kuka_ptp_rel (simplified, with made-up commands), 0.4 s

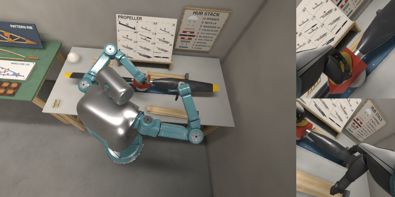R joints 76 69 -38 126 79 -90 35, 450 -289 294, 0 0 -100, 97 26 0, 96, tips 15 -22 118, 21 115 118, 4 117 120. L joints 117 9 -108 113 70 -90 125, 454 17 174, 0 0 -100, -94 -34 0, 3, tips 18 -34 106, 18 -58 107, 7 -45 63. Torso joints 276. Base. Camera -155 -367 1199, 42 23 -88, 55 -84 4

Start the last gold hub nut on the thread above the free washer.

R: PTP_REL {A1 0.05, A2 0.18, A3 0.14, A4 0.09, A5 0.19, A6 0.00, A7 -0.01}
L: PTP_REL {A1 0.48, A2 14.90, A3 -2.63, A4 6.50, A5 -8.13, A6 30.00, A7 -42.79}
L: GRIP(0.0)
L: SET_thumb({thumb_x 1.0, thumb_y -1.2, thumb_z -0.1})
L: SET_index({index_x 0.6, index_y 1.2, index_z -0.1})
